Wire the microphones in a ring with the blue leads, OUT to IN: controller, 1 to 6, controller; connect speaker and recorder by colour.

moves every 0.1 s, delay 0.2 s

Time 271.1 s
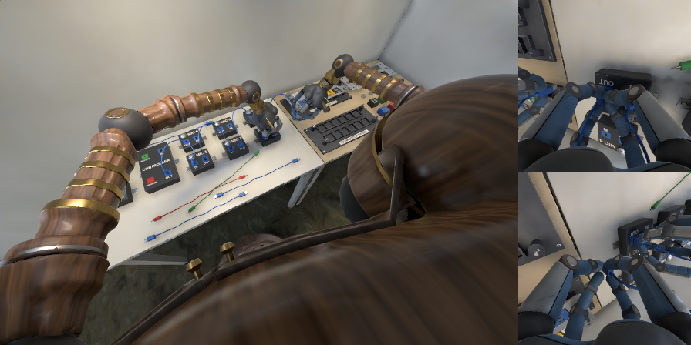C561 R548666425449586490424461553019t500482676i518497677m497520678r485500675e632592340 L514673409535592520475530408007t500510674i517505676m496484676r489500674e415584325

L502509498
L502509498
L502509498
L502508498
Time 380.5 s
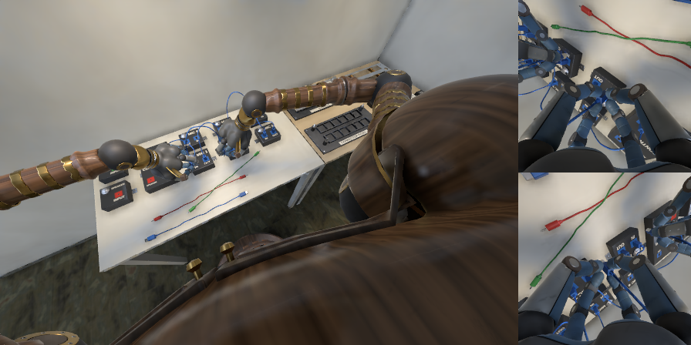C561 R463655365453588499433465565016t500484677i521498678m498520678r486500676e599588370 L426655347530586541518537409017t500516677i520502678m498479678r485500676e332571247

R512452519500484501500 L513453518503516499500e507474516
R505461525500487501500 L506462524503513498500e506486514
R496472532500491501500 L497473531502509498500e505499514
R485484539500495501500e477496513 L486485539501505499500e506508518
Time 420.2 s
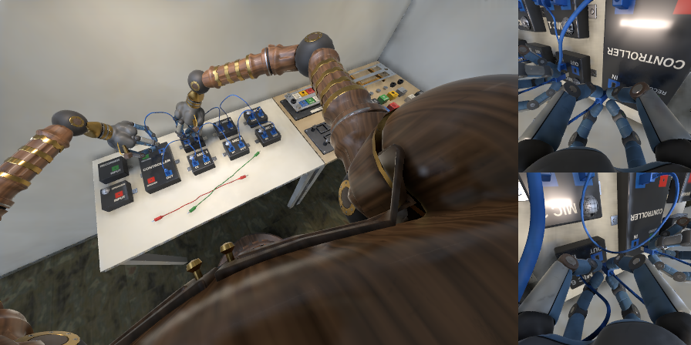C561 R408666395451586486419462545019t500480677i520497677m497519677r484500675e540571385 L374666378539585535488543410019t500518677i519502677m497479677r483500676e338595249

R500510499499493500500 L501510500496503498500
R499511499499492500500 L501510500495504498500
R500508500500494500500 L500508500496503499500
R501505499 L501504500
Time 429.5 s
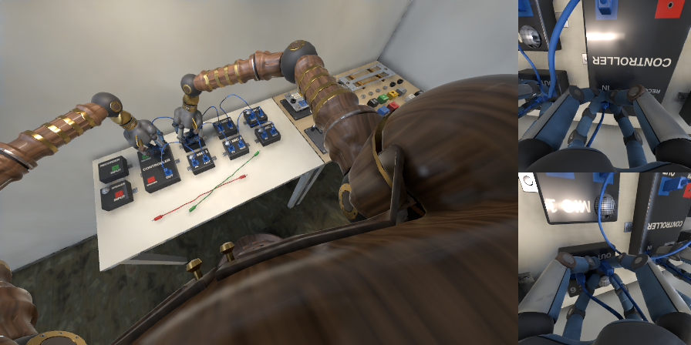C561 R406674396463591483411470534031t500474679i526500679m500526679r474500679e528575385 L375675379512599506471510405005t500511674i510501674m505486675r484505674e345583275

hold
L498508502e503502504
Rt500491504 L498505502e502500503
L498501502
L498500502
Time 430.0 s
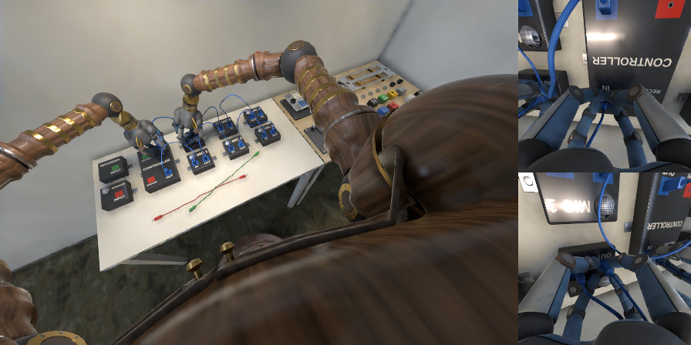C561 R406674396463591483411470534031t500474678i526500679m501526679r474500679e528575384 L376675379512599506471509405005t500511674i510501674m505486675r485505673e345582275

L498499502
hold
Rt500492504
hold
hold
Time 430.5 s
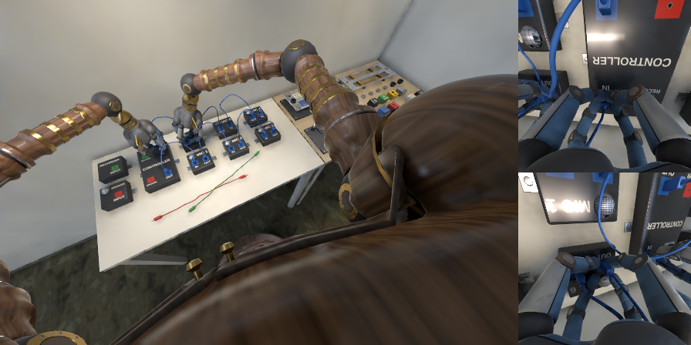C561 R406673395463591483411470534031t500475679i526500679m501526679r474500679e529575384 L376674378512599506471509405005t500511674i510501674m505486675r485505673e345581275

Lt500491495i486499491m497514491r512497493
Lt500501500i499500500m500501500r501500500
Li501500500m500499500r499500500
Rt500493503 Lt500501500i501500500m500499500r498500500
L499500502t500501499i501499499m499498499r498499499
Lt500501499i502499499m499498500r497499500
Lt500507500i509498501m496493501r492498502
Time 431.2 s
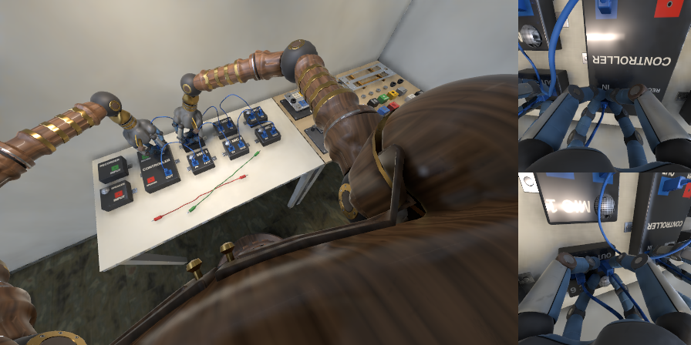C561 R406674395463591483411470534031t500475679i526500679m501526679r474500679e529575384 L376674378512599506471509405010t500514676i513502675m507484676r483506674e345581275

Lt500510502i513497503m495490503r491496504
Lt500511503i514496504m494490503r493496504
Lt500505503i507499503m497495502
L501498499i502500501r500498502
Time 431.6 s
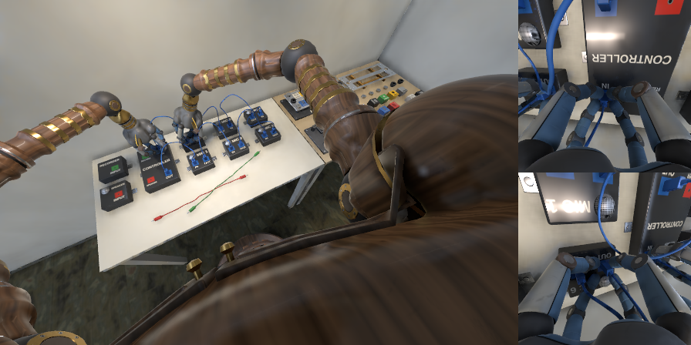C561 R407674395463591483411470534031t500475679i526500679m501526679r474500679e529574384 L375674379512599506471510405023t500521676i520501676m503478677r477504675e345581274

Rt500493503 L501495499
L501494499i499500500
Rt500494503 L501495499
hold
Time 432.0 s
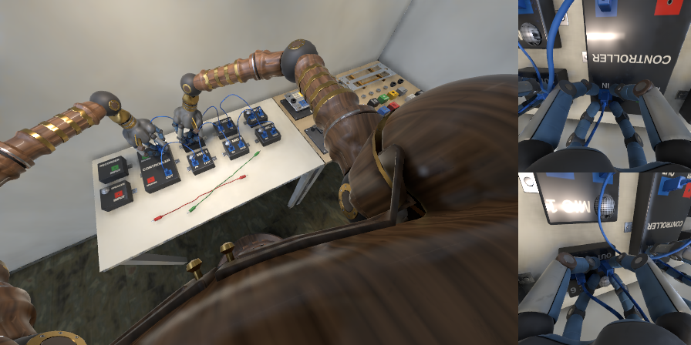C561 R407674395463591483411470534031t500475679i526500679m501526679r474500679e529574384 L375673379512599506471510405033t500526679i527500679m500473679r474500679e345581274

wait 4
L500500500
hold
hold
hold
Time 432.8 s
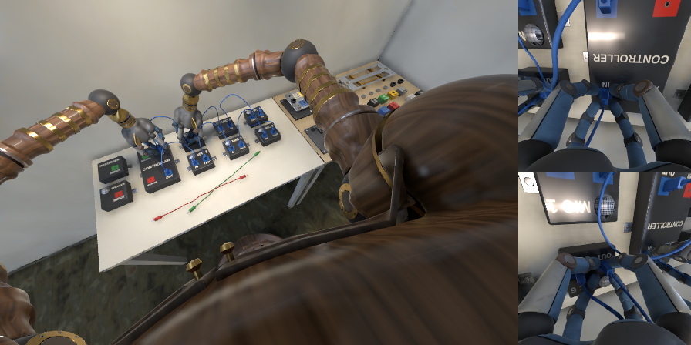C561 R407674395463591483411470534031t500475679i526500679m501526679r474500679e529574384 L375672379512599506471510405033t500526679i527500679m500473679r474500679e345581274

Lt500495500i495500500m500505500r505500500
hold
L501499500t500494500i495500500r505500500
Lt500494500i495500500m500505500r505500500
Lt500494500i495500500m500505500r505500500
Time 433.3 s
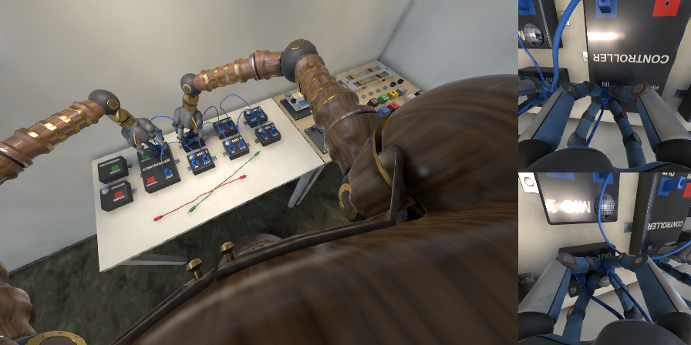C561 R407674395463591483411470534031t500475679i526500679m501526679r474500679e529574384 L375673379512599506471510405025t500522679i523500679m500477679r478500679e345581274

Lt500494500i495500500m500505500r501500500
Lt500499499i494500499m499500499
Lt500500499i494500500
L501501500t500493496i493500496m499509495r510500495
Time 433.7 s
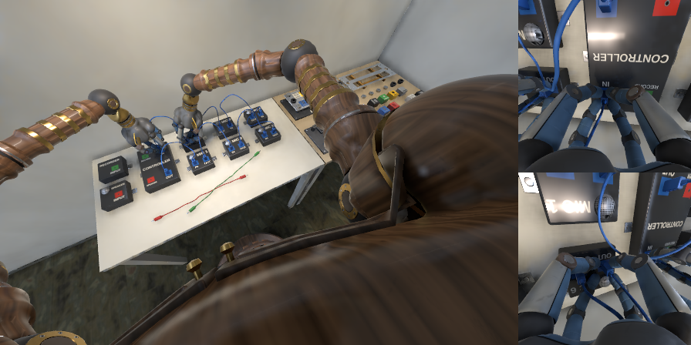C561 R407674395463591483411470534031t500475679i526500679m501526679r474500679e529574384 L375672379512599506471510405018t500517680i517500679m501479680r479500680e345581274

L500503500t500483491i481500488m500523488r523500487
L500506499t500476486i471500479m500533480r533499479
L500508499t500474484i467500475m499536476r536499475
L500510501t500477485m496534477r532496478
L500512502i469502477m493533477r530495479
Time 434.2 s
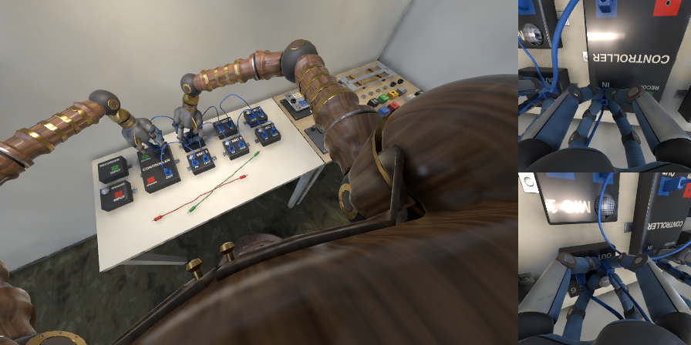C561 R407674395463591483411470534031t500475679i526500679m500526679r474500679e529575384 L375673379512599506471510405014t500515678i515500678m501481678r482501679e345581274

Rm499499500 L500513502i470502478m495533477r531496478
L500513503
L500513503500501499500
hold
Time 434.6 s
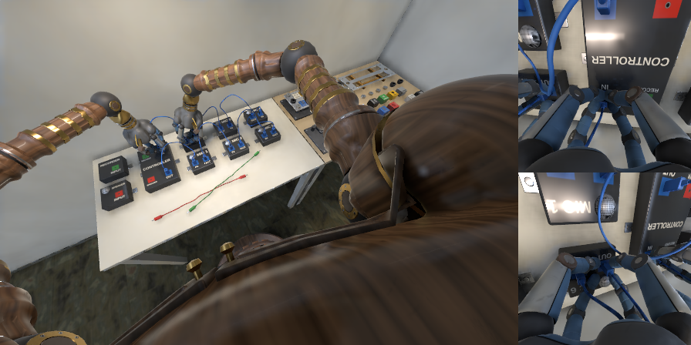C561 R406674396463591483411470534031t500476678i526500679m500526679r474500679e528575385 L375674379512599506471510405007t500511676i511501675m506484677r487504676e345582275

hold
Rt500493503 L500508503
L500504503e502500503
L500501503
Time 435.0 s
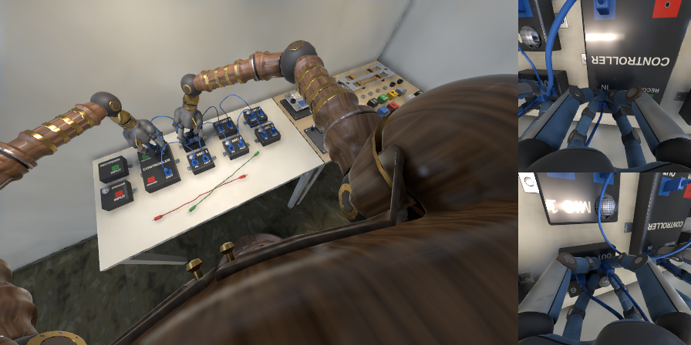C561 R406674396463591483411470534030t500476678i526500679m499525679r474500679e528575385 L375674379512599506470509405006t500511676i511501675m507485677r487504676e345583276

L500499503
hold
Rt500493503 L500499503
hold
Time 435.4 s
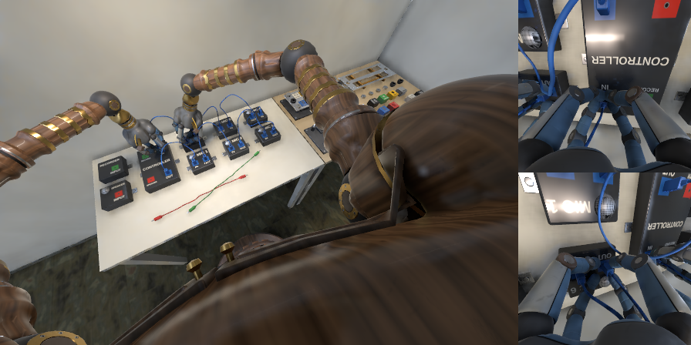C561 R406674395463591483411470534030t500475678i526500679m499525679r474500679e528575384 L375674378512599505470509405006t500511677i511501675m507485677r487504676e345581275

hold
R501500500 L500500503
R501494500t500490503i502500500m501503500r498500500 Lt500484490i479499486m496524484r523497485
R502481500501500499500e498485501 L500501503t500494497i492500496m498509496r508499496
R502470500502500497500t500497500 L500502503t500501500i501500500m500499500r499500500
R501478499t500504498m500501500 Lt500501500r499500500
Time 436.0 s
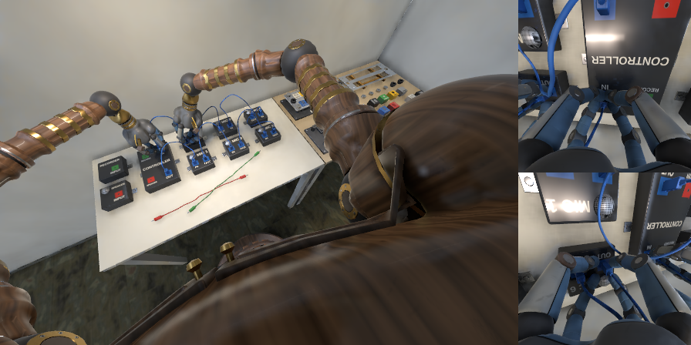C561 R407673395463591483411470534035t500470681i526500679m500525679r474500679e529574384 L376674378512599505470509405006t500511677i511501675m507485677r487504676e345581275

R500489499500500499500t500506498 L500503502t500501499i501499499m499498499r498499499
R500474500501500495500 L500502502t500501499i501499500m499498500r498499500
R501450499504499491500e483459496 L500498501i501498499m499498500r499499500
R504440496506498489500e479451494 L500489500t500508500i509497501m497491501r491497501
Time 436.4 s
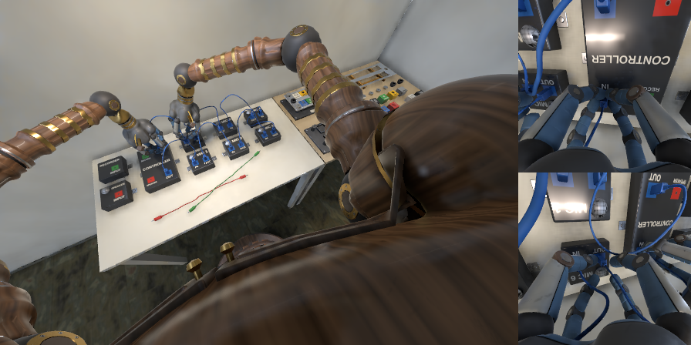C561 R407664395466593485410472534038t500470680i527500679m500528679r472500679e529566384 L375674378513599506470509405011t500515678i514502676m508484677r484505677e345582275

R509443493506498488500e482455492 L500479499t500512500i514496502m495489502r487496502
R521457486508497488500e492458492 L500465499t500512501i515496502m495491502r489496502
R533473479510495489500e502461493 L499454498501500499500t500506501i508499502m496496501r495498501
R544487473511494489500e509463493 L498445497t500501501i501500501r499499501
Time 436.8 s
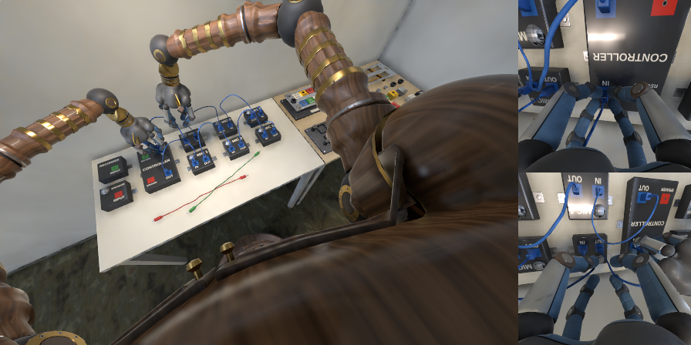C561 R410642394480598491406484530036t500472679i527500679m500528679r472500679e524546382 L375670378513599506470510405026t500522678i521501677m505477677r477503677e345579273

R552497469512493488500e514473495 L497441496501500499500
R555501467512493488500e517491500 L503447490501500498500m499500500
R554501467511493488500e516501503 L510459481500500497500
R553501467511493488500e513507504 L519476468500499497500
